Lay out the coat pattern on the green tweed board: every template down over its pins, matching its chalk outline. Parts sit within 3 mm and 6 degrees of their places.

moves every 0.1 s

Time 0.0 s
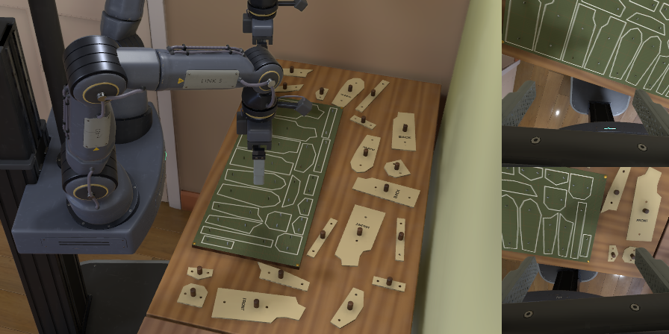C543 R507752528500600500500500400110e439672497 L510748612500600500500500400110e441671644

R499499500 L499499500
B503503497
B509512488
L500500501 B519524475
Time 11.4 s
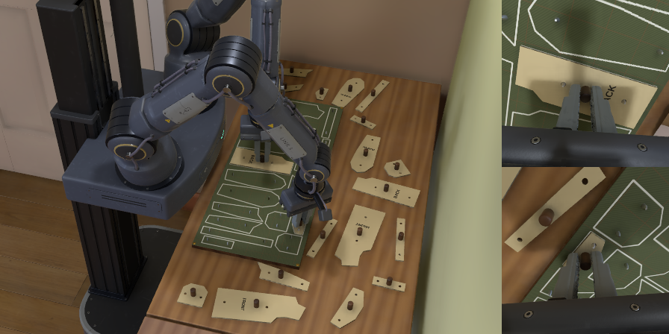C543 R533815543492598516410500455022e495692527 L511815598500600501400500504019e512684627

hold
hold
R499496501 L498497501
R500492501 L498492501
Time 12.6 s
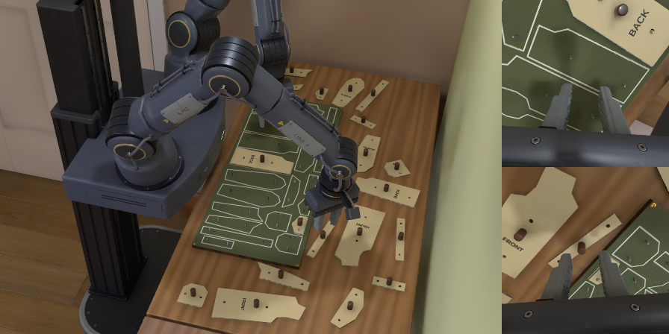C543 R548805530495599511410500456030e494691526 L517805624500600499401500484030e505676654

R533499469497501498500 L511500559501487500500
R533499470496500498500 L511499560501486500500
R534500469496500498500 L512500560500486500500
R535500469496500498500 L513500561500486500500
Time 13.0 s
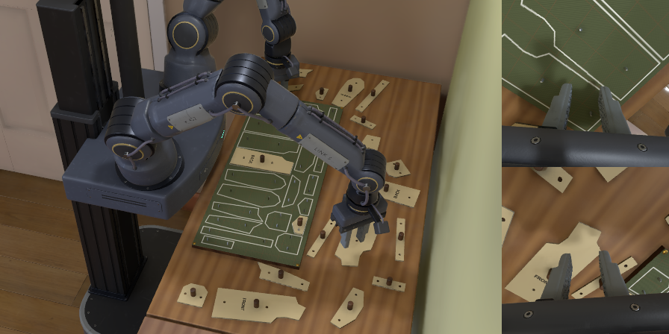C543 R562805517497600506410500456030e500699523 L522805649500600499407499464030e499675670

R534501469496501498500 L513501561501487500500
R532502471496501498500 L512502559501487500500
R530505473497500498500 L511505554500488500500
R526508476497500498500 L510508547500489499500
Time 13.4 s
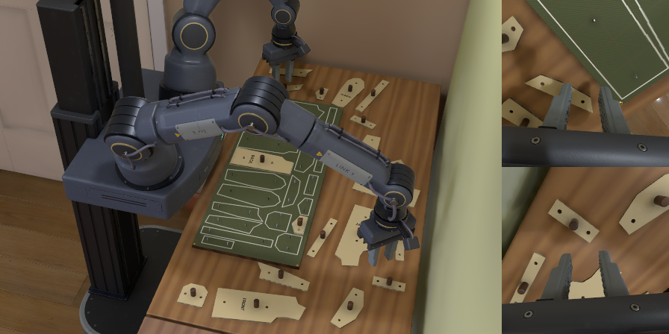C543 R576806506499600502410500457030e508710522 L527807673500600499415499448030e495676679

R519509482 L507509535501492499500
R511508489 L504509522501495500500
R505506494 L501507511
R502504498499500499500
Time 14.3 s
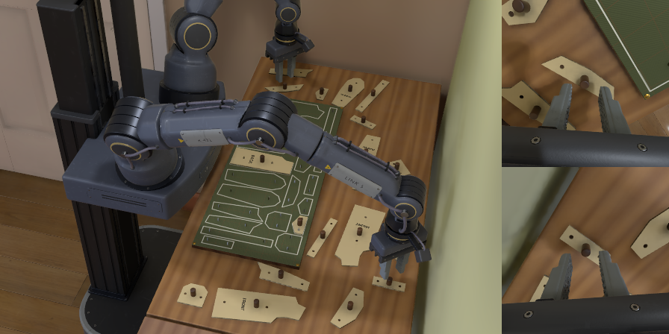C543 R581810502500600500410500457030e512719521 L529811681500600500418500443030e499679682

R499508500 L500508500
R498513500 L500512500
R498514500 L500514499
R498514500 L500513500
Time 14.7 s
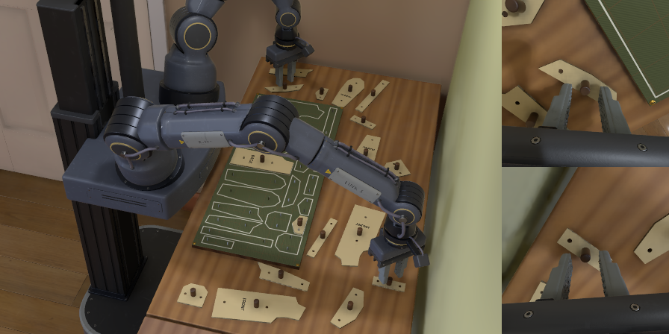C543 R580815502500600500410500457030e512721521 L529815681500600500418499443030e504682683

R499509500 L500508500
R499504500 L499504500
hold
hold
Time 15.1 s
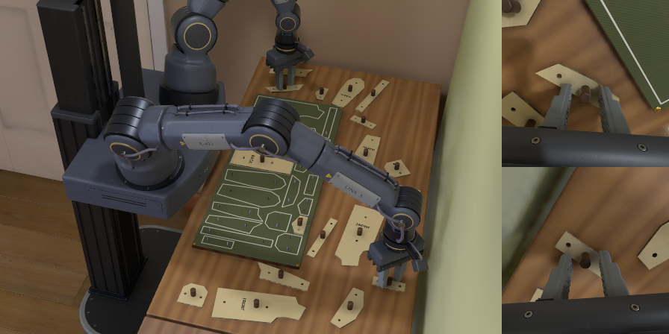C543 R580818502500600500410500457030e513723521 L529818681500600500418500443030e507684683

hold
R499499500500500500470 L499499500500500500470
hold
hold
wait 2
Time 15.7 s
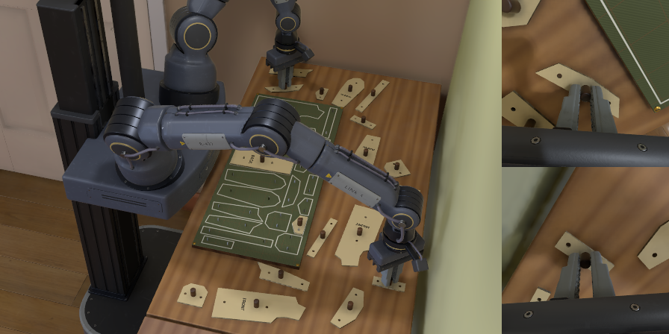C543 R580818502500600500410500457011e513723521 L529818681500600500418500443011e507684683

hold
R499496500 L499496500
R499491500 L499491500
R496482501 L499483497500499500500
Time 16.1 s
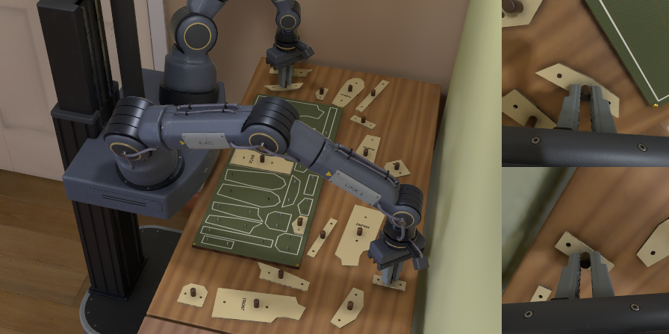C543 R580815502500600500410500457011e513722521 L529816681500600500418500443011e505683683

R492475502 L499475492500497500500
R483472504 L499473481500494499500
R471477508 L499477467500490500500
R458484512 L499484453500486500500
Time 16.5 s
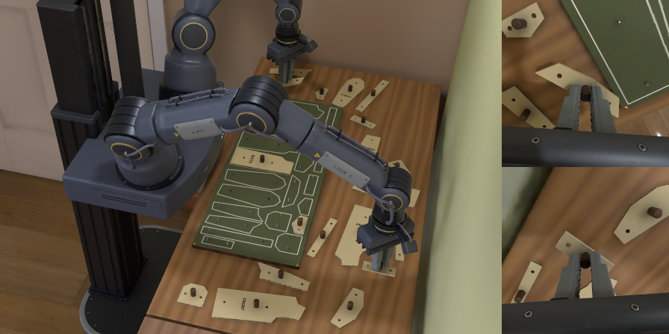C543 R572806504500600500410500457011e507710521 L529806671500600500425500434011e496677678

R448493515 L499492442500482500500
R441498517501499500500 L499498433500479500500
R438500518 L499500431499478500500
R437500519500499501500 L500500429499478500500
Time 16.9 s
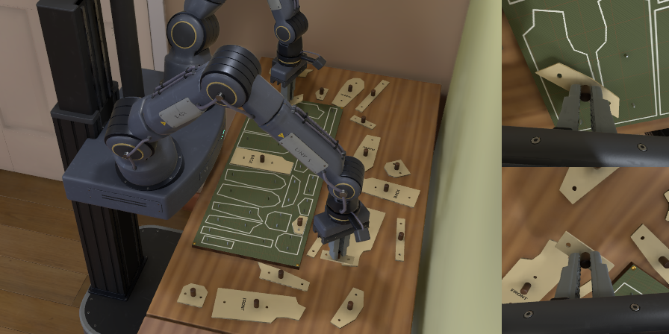C543 R548805511501600500410501456011e494693522 L529805644500600500447500415011e501675666

R438499519 L500499430499478500500
R438499519500499501500 L500499430499478500500e513504453
R437500519 L499500430499478500500e509505452
R438500519 L499500430499478500500e506507450
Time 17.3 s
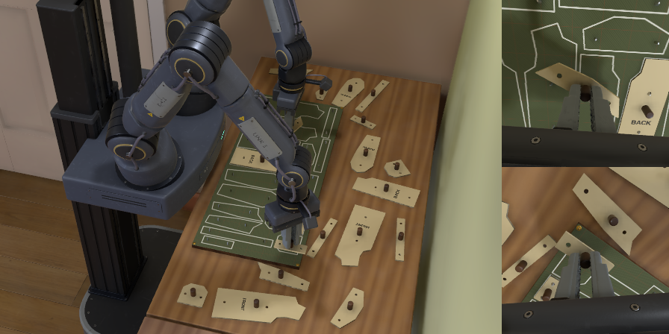C543 R523805518501600500410501456011e480682524 L529805616500600501475501403011e506676646

R439500518500499501500 L499500430499478499500e502508450
R438501519 L500500430499478499500e499510449
R438502519 L499502431499479500500
R446503517 L499504439499481500500
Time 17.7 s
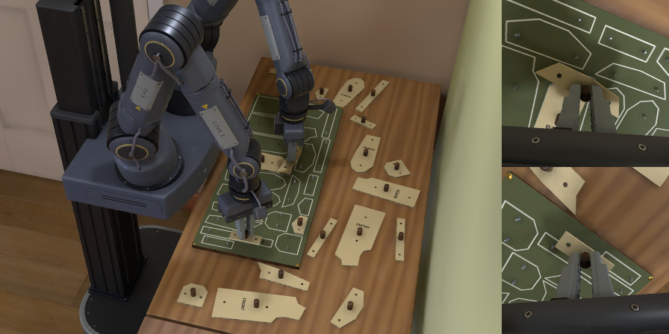C543 R498805526501600500411500455011e468675527 L529805587500600500505500400011e506680625

R454505515 L500506448499483500500
R465506511500499500500 L500506462499488500500
R477506508 L500506476499492500500
R488504504 L500505488
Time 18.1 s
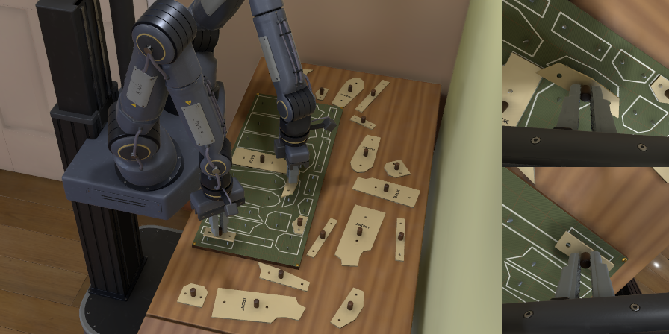C543 R485808530501600500411501454011e465673529 L529808572500600500521500402011e505686612

R495502502500500501500
R498501501 L500501500
hold
hold
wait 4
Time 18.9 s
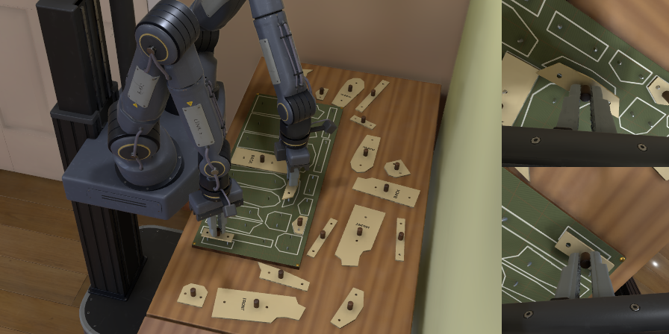C543 R485808530500600500411500454011e466674529 L530809572500600500521500402011e505687611

L500499501
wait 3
R500502501 L499502501500499500500
R500505501 L499505501
R499509501 L500509501
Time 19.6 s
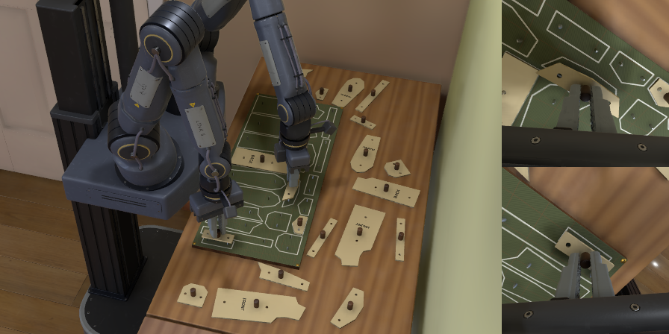C543 R485810530500600500411500454011e468674529 L529810572500600500522500402011e505687610

R499511501 L501510501
R499511502 L500510501
R500509501 L499509501
R499506501 L499506501
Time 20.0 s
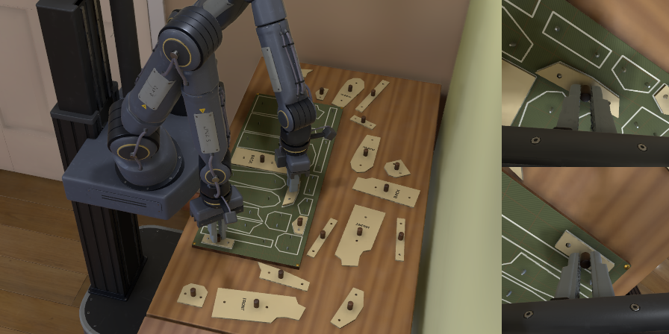C543 R485814530500600500411500454011e476677529 L530814572500600500522500402011e507690608

R499503500 L499504501
R500501501
hold
hold
R499499501 L500499501
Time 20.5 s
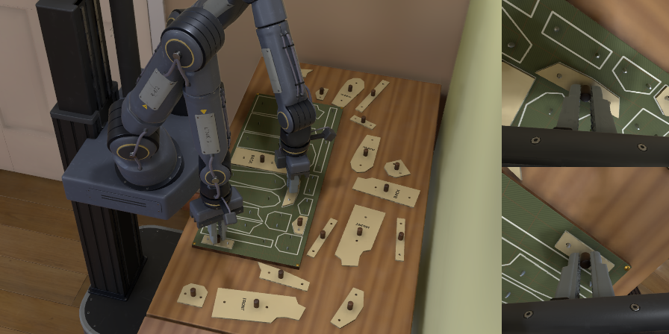C543 R485815530500600500411500454011e477678529 L530815572500600500522500402011e507690607

hold
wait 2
R500500501500500500519 L499500501500500500519
hold
hold
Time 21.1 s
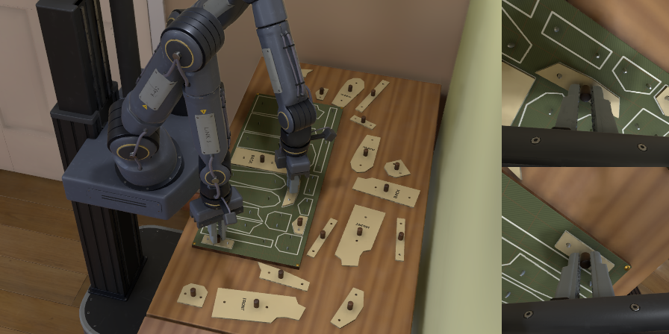C543 R485815530500600500411500454011e477678529 L530815572500600500522500402020e507690607

hold
hold
R499499500
R499497500 L499497500
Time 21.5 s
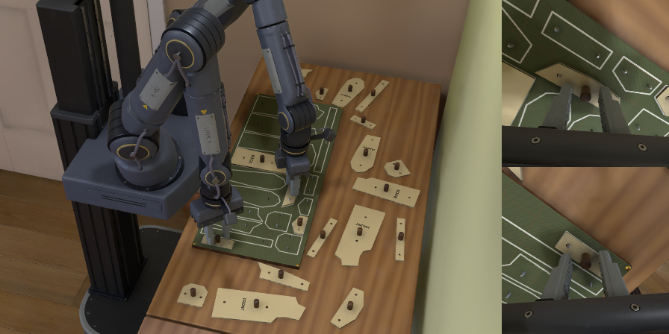C543 R485815530500600500411500454030e477678529 L530815572500600500522500402030e507690607

R499494501 L499493500
R498489499 L500488499
R496483494 L502482495500502499500
R494479485499501499500 L507478485500504499500
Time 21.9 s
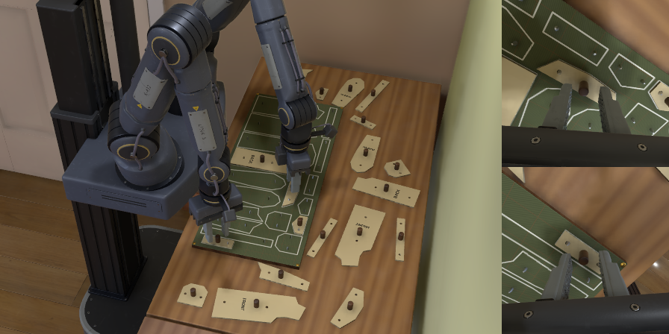C543 R484811529500600500411500454030e469675528 L530811571500600500521500402030e506688609

R490481472 L512481471500507500500
R485487458500501500500 L519487458500510500500
R482496447500502501500 L523496449500513500500
R480503444500502501500 L525503445500513500500
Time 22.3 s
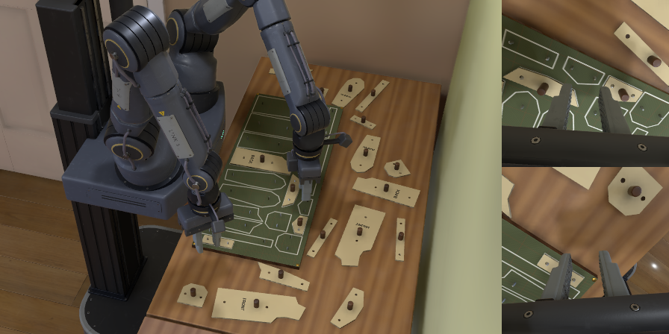C543 R479805513500600500410501456030e452673521 L537805555500600500507500400030e508693604

R481508448500502500500 L523508449500512500500
R484509459 L518509460499510500500
R489509472499501500500 L512508474499507500500
R494507486 L507506486499504500500
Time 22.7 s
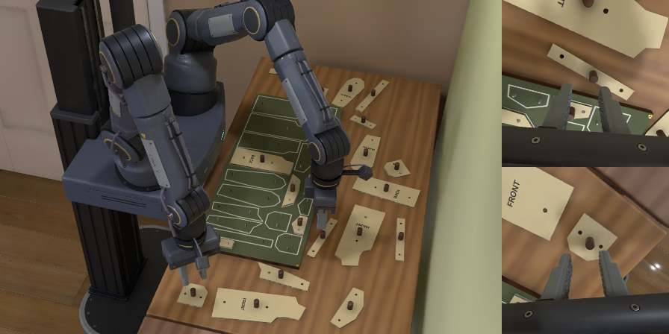C543 R473809495500600501409501458030e452677513 L545809537500600500493500400030e513707595

R498504495 L503504495
R499502499 L501502499
hold
hold
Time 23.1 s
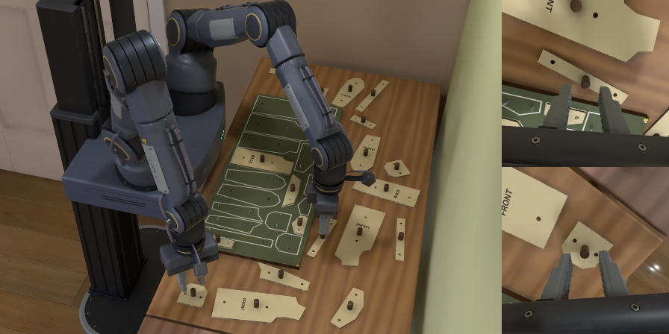C543 R472810493500600500409500458030e453678512 L546810536500600500492500400030e514709593

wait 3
R500499502
hold
hold
R499499502
hold
hold
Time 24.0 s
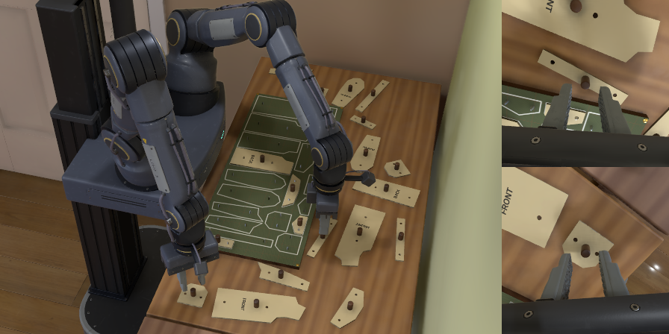C543 R473810494500600500409500458030e453678512 L546810536500600500492500400030e514709594

R499502501 L499503501
R499507502 L499507501
R499512502 L499512501
R500514502 L500514501
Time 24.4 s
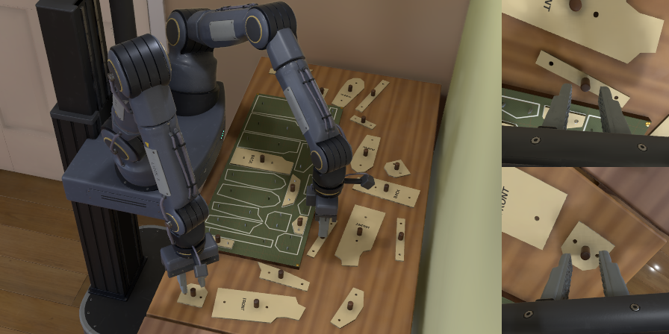C543 R472813494500600500409500458030e456679510 L546813536500600500492500400030e514711593

R500513502 L500513501
R499509501 L500510501
R499504501 L499505501
R499501501
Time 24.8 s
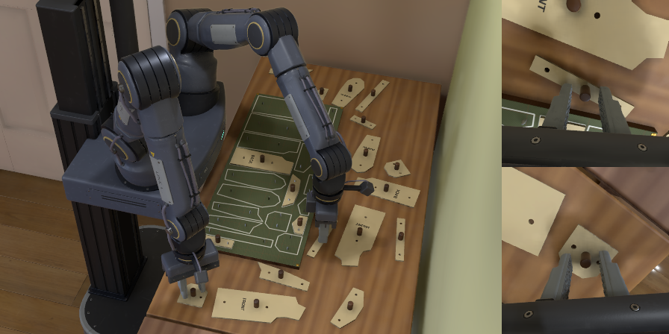C543 R472818494500600500409500458030e459682507 L546818536500600500492500400030e515713592

L499499501
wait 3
R500499501500500500470 L499499501500500500470
hold
hold
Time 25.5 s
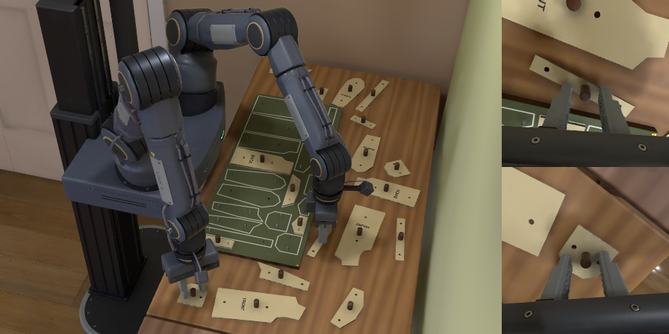C543 R473818494500600500409500458030e459682507 L546818536500600500492500400023e515713592

hold
hold
hold
hold
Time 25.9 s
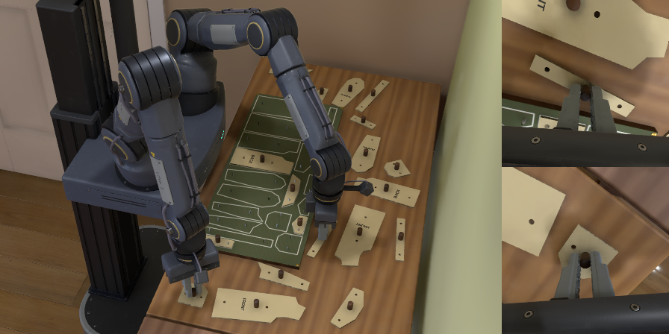C543 R473818494500600500409500458011e459683507 L546818536500600500492500400011e515713592

R499499501
R499497501 L500497501
R499492501 L500492501
R501484503500499500500 L500484503
R503476506500496500500 L499476507
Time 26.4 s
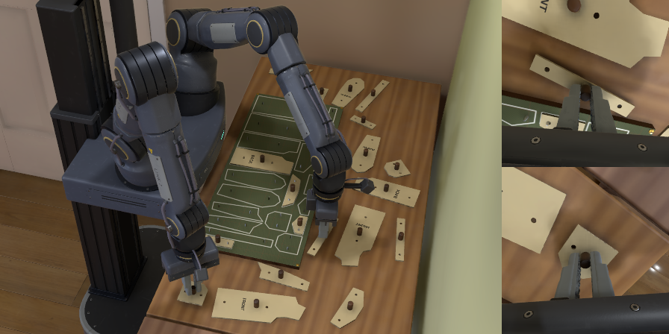C543 R473815494500600500410500457011e457680509 L546815536500600500492500400011e514712592

R509472512500491500500 L500472515500499500500
R517476521500484500500 L501476527500497500500
R526483529500476500500 L503483539500496500500
R533492538500468500500 L503492550500495500500
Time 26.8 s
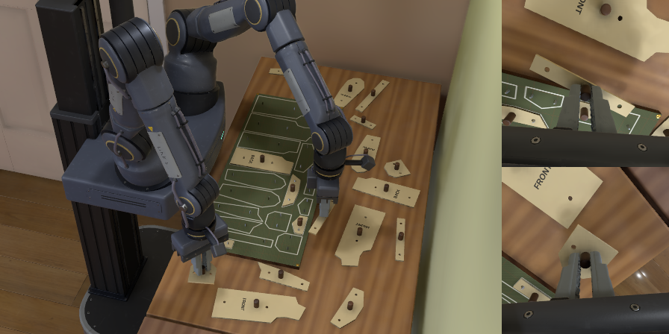C543 R479805502500600500421500439011e451675517 L547805546500600500495500400011e513701600

R538497544500463500500 L503497558500494500500
R541499547500461500500 L504499561500493500500
R542499547500461500500 L504499561500493500500
R541500547500461500500 L503499562501494500500
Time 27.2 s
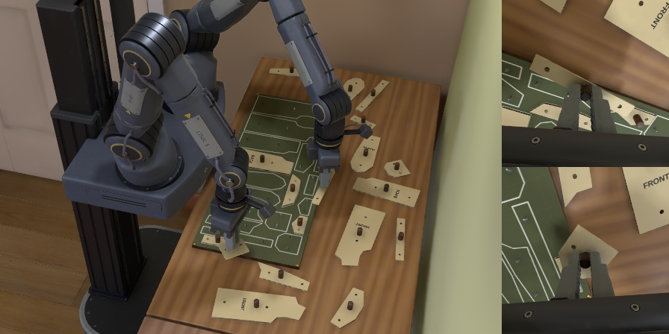C543 R496805520499600500464499407011e461675520 L549805569500600499504499400011e514691614

R540501546501461499500 L503500561501494500500
R540501546501461499500 L504501561501494500500
R538503543501463500500 L503503557500494500500
R532505537500469500500 L503505549500495500500
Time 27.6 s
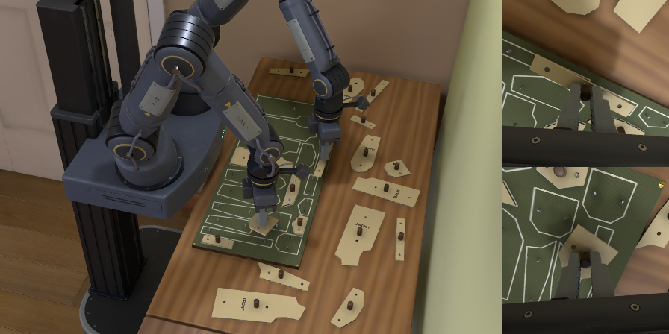C543 R512805538499600500518500402011e475679524 L550805594500600500513500401011e515685628

R526506529500476499500 L502506539500496500500
R516506518500485499500 L501506524500497500500
R508505510501492500500 L499505513
R502503504501497500500 L499503505
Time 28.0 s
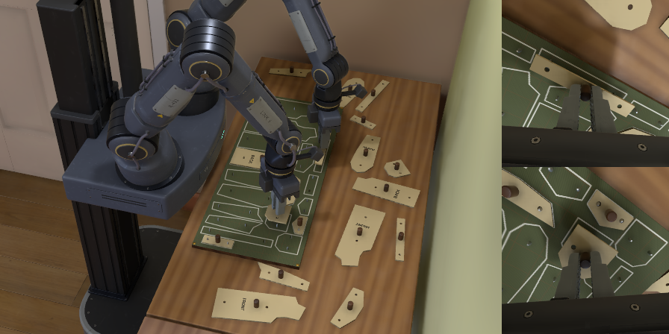C543 R520808547499600500542500409011e484683527 L551808605500600499517499401011e516684633

R500501500 L499501502501500500500
hold
hold
hold
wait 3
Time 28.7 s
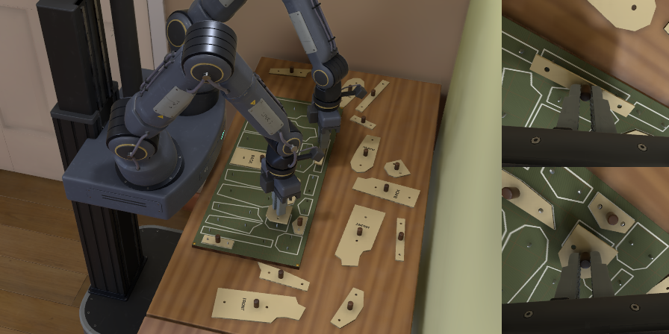C543 R520809547499600501543501410011e484683527 L551809606500600500517500401011e516685633

R498500500
hold
R499499500
hold
hold
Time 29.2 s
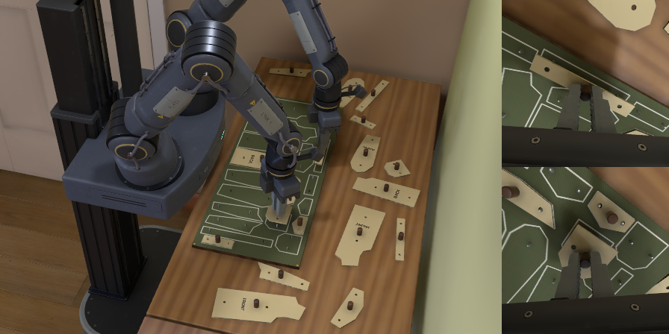C543 R520809547499600501543501409011e484683527 L551809606500600500517500401011e516685633

R499502500 L500502500
R499505500 L500505500
R499508501500499499500 L499508500
R499510501 L499509500
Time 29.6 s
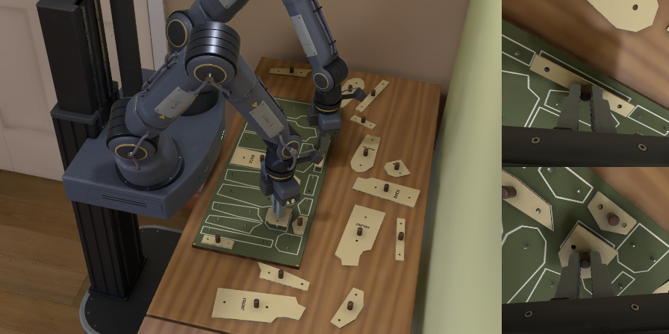C543 R520811547500600501543501410011e486684527 L551811606500600500517500401011e518686632

R499510501 L499510500
R499509500 L500509500
R500506500 L500506500
R499504500 L499504501
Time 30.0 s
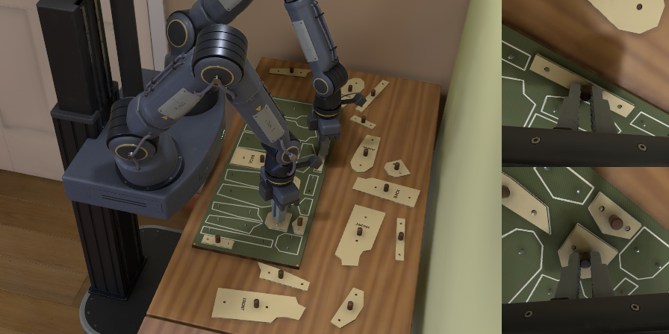C543 R520815547500600501543501410011e489686528 L551815605500600500517500401011e520688630

hold
hold
R499500501500500500519 L499501501500500500519
hold
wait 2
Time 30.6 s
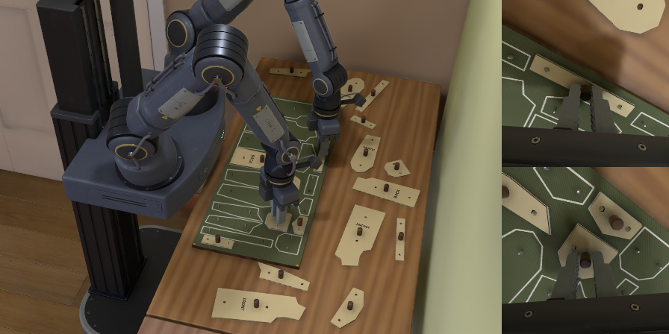C543 R520815547500600501543500410023e489686528 L551815605500600500517500401011e520688630

hold
L499500500
hold
R499496500 L499495500
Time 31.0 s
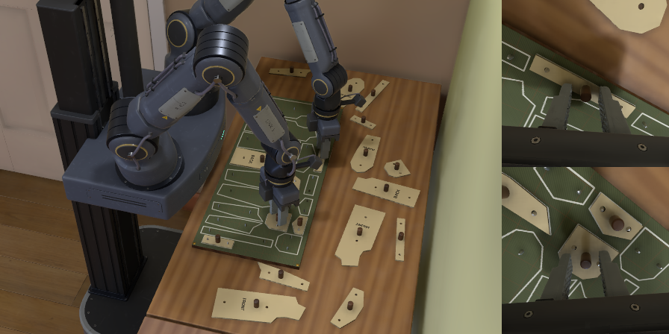C543 R520815547500600501543500410030e489686528 L551815606500600500517500401030e520688630

R500491501 L499490501
R503484503 L500484502
R507479505500501499500 L502479504
R518479512501502498500 L507479509
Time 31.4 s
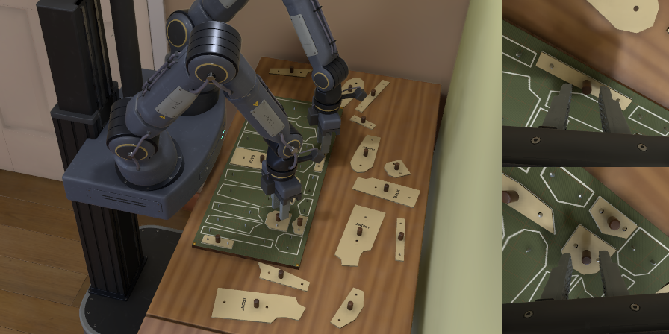C543 R521809548501600501543500410030e485684528 L551810606500600500517500401030e517685633

R530483519501502497500 L512483515500499500500
R543490526501502496500 L517490521500498500500
R550496531502503496500 L520496524500498500500
R554499534502504495500 L522499526500498500500
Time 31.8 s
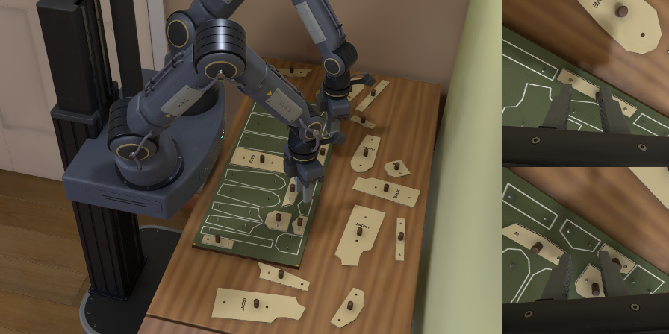C543 R538805558506600503540500408030e490686532 L558805614500600500519500402030e517684640

R556500535502504494500 L522499527500498500500
R557499535502504494500 L522499527500498500500
R557499535502504494500 L522499527
R557499535502504494500 L521500527500498500500
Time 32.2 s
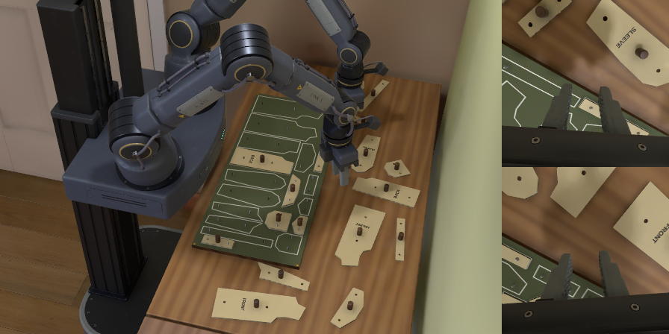C543 R561805572513599505534500406030e502694542 L567805625500600500521500402030e521686646

R557500535502504494500 L522500527
R557501534502504493500 L522501526500498499500
R555503533502503493500 L521503525500498499500
R550506530502503494500 L519506523
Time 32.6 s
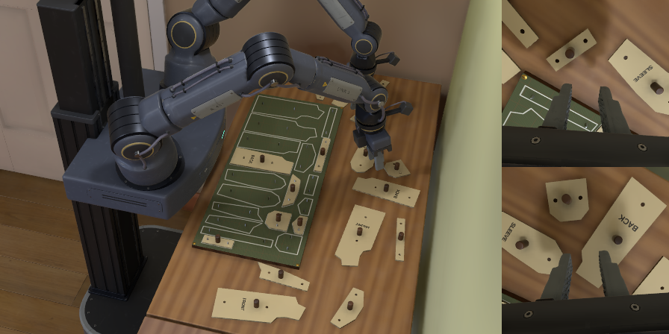C543 R585806586521597506529500404030e512707553 L577806636500600499524499403030e525689651

R542508525501503495500 L516508519501499500500
R529509517 L510509513501499500500
R516508509501501497500 L505508507
R507505503 L502505503
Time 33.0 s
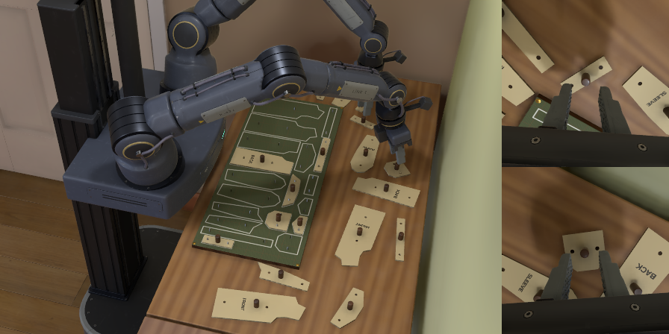C543 R598809595526596507526500403030e518719561 L582809642500600500526500403030e529693653

R502502500 L500502500
L499500499
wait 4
L499499499
L499499498
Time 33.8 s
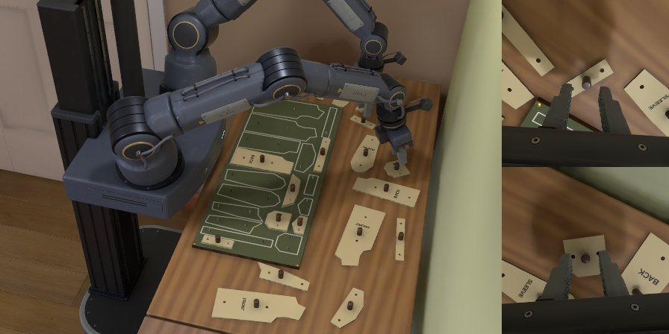C543 R599810595527596507526500403030e519720561 L582810642500600500526500403030e529694653

hold
hold
hold
R498503499 L499503499
R498508499 L499508499
